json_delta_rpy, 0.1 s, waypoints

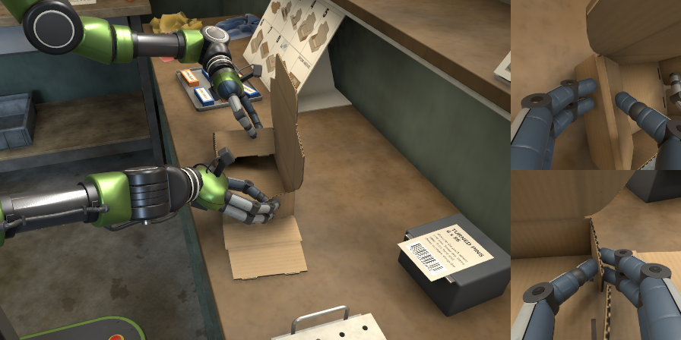R 533 -100 37, 88 -19 -43, -17 -98 7, 0, tips 0 -5 144, 12 10 147, -12 10 147. L 573 119 57, 32 -60 -73, -39 -79 48, 20, tips 0 29 142, 12 -8 146, -12 -8 146. Base. Camera 343 -656 554, 23 77 -60, 96 -29 0

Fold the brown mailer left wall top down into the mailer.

{"right": {"position": {"x": 1.6, "y": 0.6, "z": -0.7}, "rotation": {"roll": -1.1, "pitch": -0.7, "yaw": -0.2}, "thumb": {"thumb_x": 0.0, "thumb_y": 9.3, "thumb_z": -4.3}, "index": {"index_x": 0.0, "index_y": -11.2, "index_z": -4.3}, "middle": {"middle_x": 0.0, "middle_y": -11.5, "middle_z": -5.1}}, "left": {"position": {"x": 0.9, "y": 0.4, "z": -1.1}, "rotation": {"roll": 0.0, "pitch": 0.0, "yaw": -0.1}, "grip": 0.04, "thumb": {"thumb_x": 0.0, "thumb_y": -3.1, "thumb_z": 0.9}, "index": {"index_x": 0.0, "index_y": 5.4, "index_z": -0.3}, "middle": {"middle_x": 0.0, "middle_y": 0.3, "middle_z": 0.9}}, "base": {"forward": 0.0, "left": 0.4, "turn_left": 0.0}}
